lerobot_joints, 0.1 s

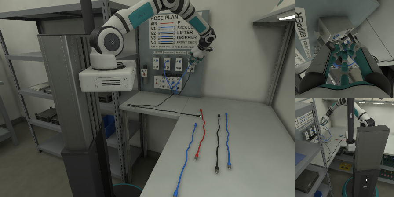R joints -33 52 68 -131 -57 -48, 576 527 322, -20 63 -75, -63 -67 -39, 10, tips 0 -13 146, 13 -4 147, 9 11 147, -8 10 146, -13 -4 147. Torso joints 895. Base. Camera 224 -713 530, 1 93 -37, 100 -2 -2
{"j1.pos": -33.1, "j2.pos": 52.5, "j3.pos": 68.1, "j4.pos": -131.3, "j5.pos": -57.5, "j6.pos": -47.8, "grip.pos": 7, "thumb_x.pos": 0.0, "thumb_y.pos": -13.0, "thumb_z.pos": 146.2, "index_x.pos": 12.7, "index_y.pos": -3.8, "index_z.pos": 147.0, "middle_x.pos": 8.5, "middle_y.pos": 11.1, "middle_z.pos": 146.9, "ring_x.pos": -7.5, "ring_y.pos": 10.0, "ring_z.pos": 146.5, "little_x.pos": -12.8, "little_y.pos": -4.0, "little_z.pos": 147.2, "t1.pos": 895.3, "forward.pos": 0.0, "left.pos": 0.0, "turn_left.pos": 0.0}

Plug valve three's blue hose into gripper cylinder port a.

{"j1.pos": -33.1, "j2.pos": 52.4, "j3.pos": 68.1, "j4.pos": -131.4, "j5.pos": -57.5, "j6.pos": -47.8, "grip.pos": 0, "thumb_x.pos": 0.0, "thumb_y.pos": -13.0, "thumb_z.pos": 147.0, "index_x.pos": 12.6, "index_y.pos": -3.7, "index_z.pos": 146.9, "middle_x.pos": -5.5, "middle_y.pos": 3.1, "middle_z.pos": 138.9, "ring_x.pos": 3.9, "ring_y.pos": 11.9, "ring_z.pos": 143.4, "little_x.pos": -12.6, "little_y.pos": -3.7, "little_z.pos": 147.1, "t1.pos": 895.3, "forward.pos": 0.0, "left.pos": -0.1, "turn_left.pos": 0.0}
